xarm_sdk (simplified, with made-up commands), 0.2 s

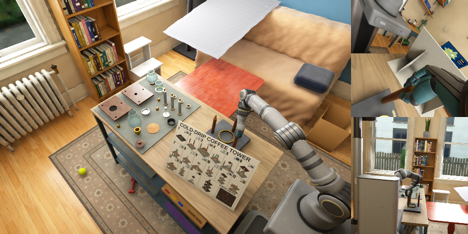R 505 -119 166, 0 0 -100, -41 91 0, 12, tips 14 24 104, 18 49 105, 4 50 105. Base. Camera 284 579 1063, 46 -47 -75, -72 -70 -1
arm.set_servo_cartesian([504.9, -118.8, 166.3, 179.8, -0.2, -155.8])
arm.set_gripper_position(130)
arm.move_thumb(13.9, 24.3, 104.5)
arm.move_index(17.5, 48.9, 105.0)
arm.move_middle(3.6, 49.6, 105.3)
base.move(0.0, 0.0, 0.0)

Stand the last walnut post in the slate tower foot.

arm.set_servo_cartesian([505.0, -118.5, 162.8, 179.8, -0.2, -155.9])
arm.set_gripper_position(2)
arm.move_thumb(13.9, 38.1, 100.5)
arm.move_index(17.3, 42.0, 102.6)
arm.move_middle(4.3, 42.2, 101.9)
base.move(-0.1, 0.2, 0.0)
